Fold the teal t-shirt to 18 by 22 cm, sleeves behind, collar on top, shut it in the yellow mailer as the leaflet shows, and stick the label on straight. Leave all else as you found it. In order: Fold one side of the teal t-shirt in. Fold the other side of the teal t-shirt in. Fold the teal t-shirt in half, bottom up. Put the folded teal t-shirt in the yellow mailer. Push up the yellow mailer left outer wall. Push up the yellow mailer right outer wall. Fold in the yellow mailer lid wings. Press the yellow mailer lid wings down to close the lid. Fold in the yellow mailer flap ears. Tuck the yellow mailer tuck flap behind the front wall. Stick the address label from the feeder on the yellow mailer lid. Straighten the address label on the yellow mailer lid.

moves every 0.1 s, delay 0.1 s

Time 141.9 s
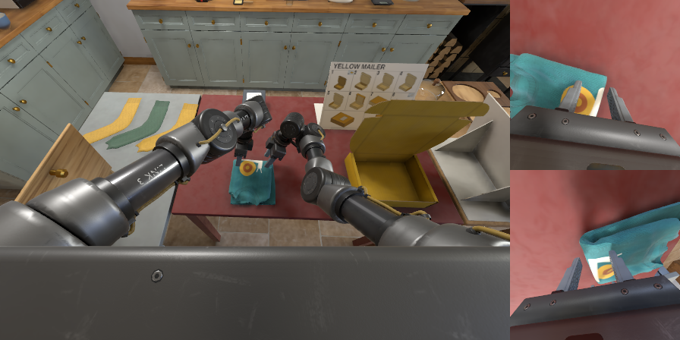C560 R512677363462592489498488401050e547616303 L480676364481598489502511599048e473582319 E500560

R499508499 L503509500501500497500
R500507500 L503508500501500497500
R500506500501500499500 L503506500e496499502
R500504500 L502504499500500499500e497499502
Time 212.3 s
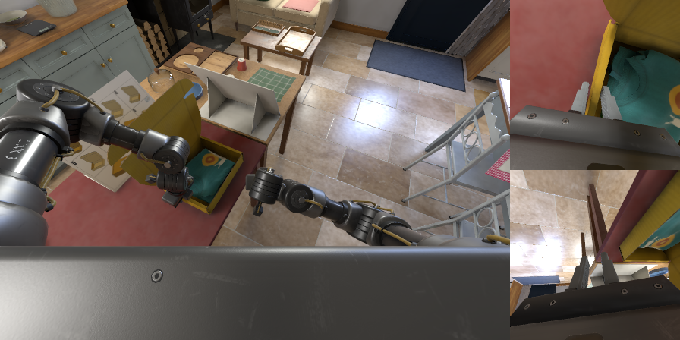C560 R507654330500585553400500500023e579631283 L428672319477597511543500590020e398569323 E500560

L500500500500500500497
hold
L500500500500500500497
hold
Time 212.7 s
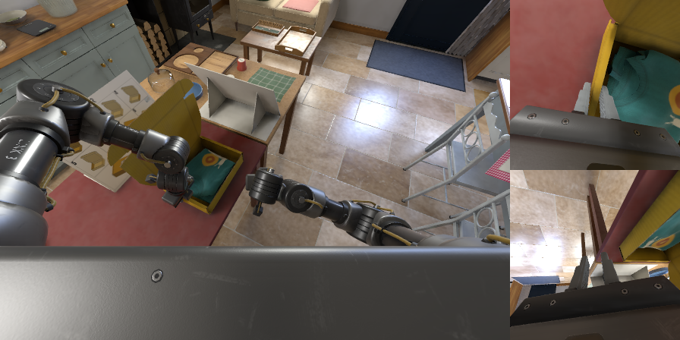C560 R507654330500585553400500500023e579631283 L428672319477597511543500590017e398569323 E500560

L500500500500500500497
hold
L500500500500500500497
hold
hold
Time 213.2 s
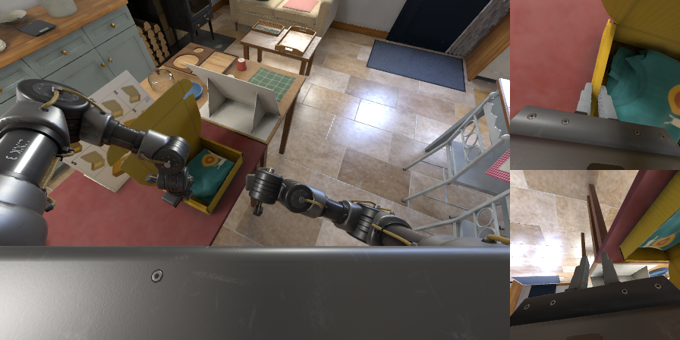C560 R507654330500585553400500500023e579631283 L428672319477597511543500590012e398569323 E500560

L498500495
L496499490
L494499487
L493500486500499500500
L492500483e496501498
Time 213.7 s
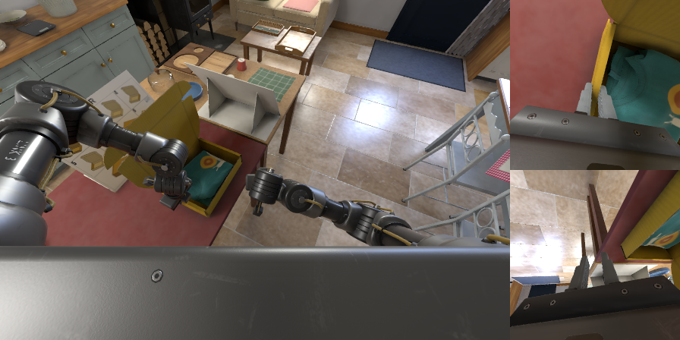C560 R507654330500585553400500500023e579631283 L427672315477597511543500590012e396569323 E500560

L492500482
L491499480
L490499479
L490500479
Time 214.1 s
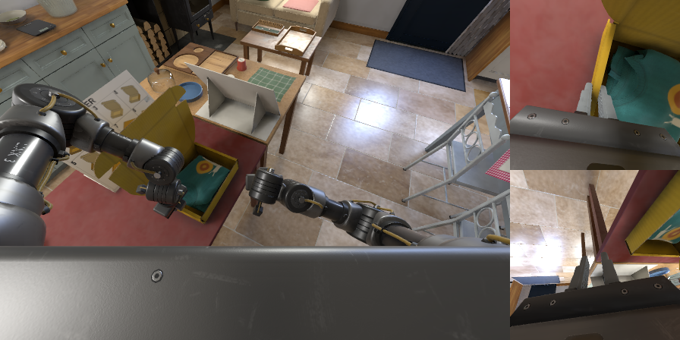C560 R507654330500585553400500500023e578631283 L423672307477597511542500591012e393571321 E500560

L490500478
L489500477
L489500477
L490499477
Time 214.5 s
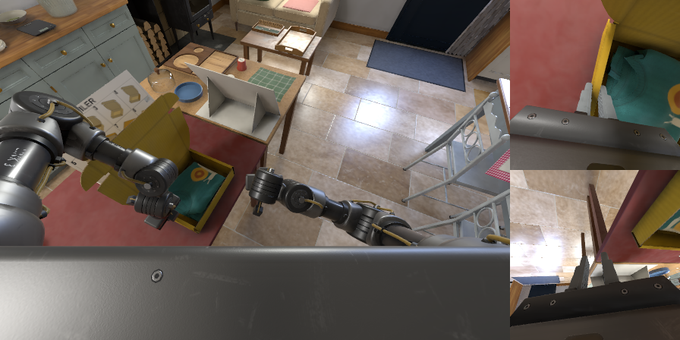C560 R507654330500585553400500500023e579631283 L419672298477597511542500591013e391574318 E500560

L490500477
L490500478
L489500478
L489500478e499507497
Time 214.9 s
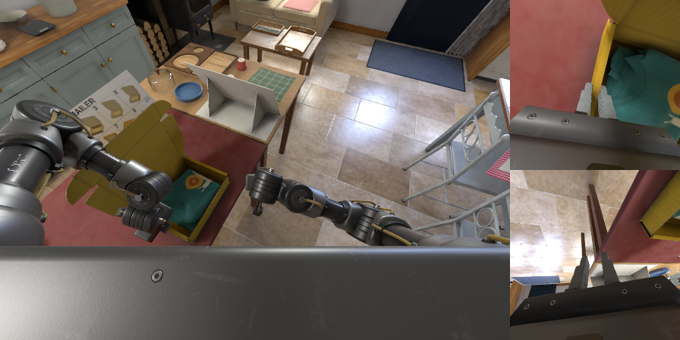C560 R507654330500585553400500500023e579631283 L414672289477597511542500591013e389577316 E500560

L490499479e501507498
L491499480
L492500481
L492500482
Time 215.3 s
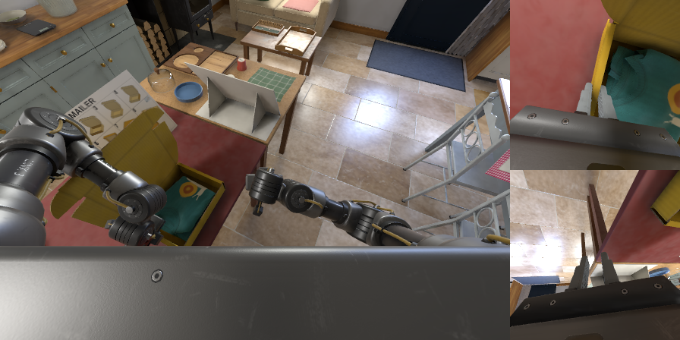C560 R507654330500585553400500500023e579631283 L410672280477597511542500591012e389581315 E500560

L493500484
L493500486
L493500487
L494500490
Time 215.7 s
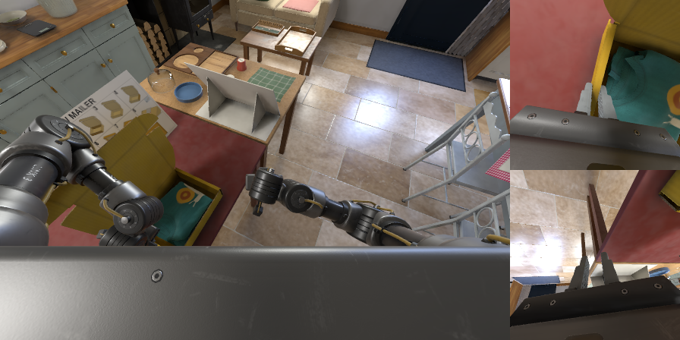C560 R506654330500585553400500500023e578631283 L408672276477597512543499590013e389584314 E500560

L496500493
L497501495498499500508
hold
hold
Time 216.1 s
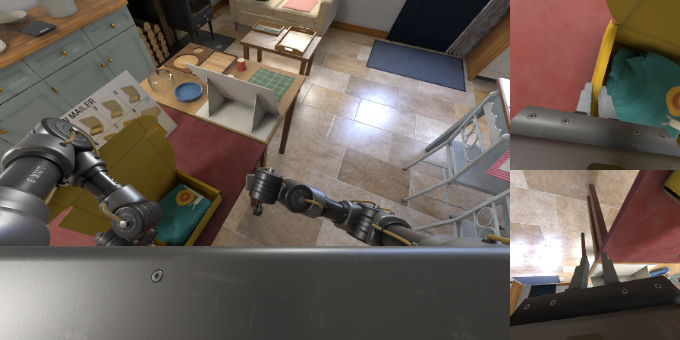C560 R506654330500585553400500500023e578631283 L407672274477597512543499590013e388585313 E500560

hold
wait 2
R499499500
R499496500e500495500 Le500499499
R498492500e500491500 L498501497e494496494
